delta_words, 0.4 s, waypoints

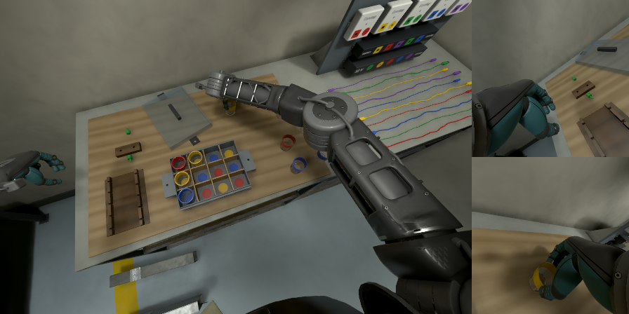R -24 626 542, 0 100 0, 44 0 90, 45, tips 15 15 124, 24 75 125, 6 75 125, -10 40 64. L -525 498 164, 0 100 0, 33 0 -94, 27, tips 15 -26 124, 23 -68 125, 6 -68 125, -10 -40 66. Base. Camera 698, 0 91 40, 100 0 0

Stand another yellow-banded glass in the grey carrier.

R up 38 near 1 close 15t501515498i499493499m500492498r500500495 L right 0 open 1t500500500i500500500m500500500r500500500
